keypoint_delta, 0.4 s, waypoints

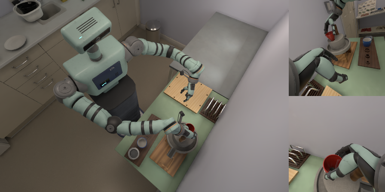R 235 829 184, 35 82 45, 69 10 -72, 56, tips 13 1 105, 18 74 106, 4 65 106. L 229 855 409, -40 91 -8, -20 0 98, 34, tips 13 -7 104, 13 -71 105, 6 -36 62. Base. Camera 1876, -3 90 44, 100 4 0

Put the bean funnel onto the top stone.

R500513499510501490490498512t499506500i500500500m500494499 L500500500499500504501500496t500500500i500500500m500500500 B500500500
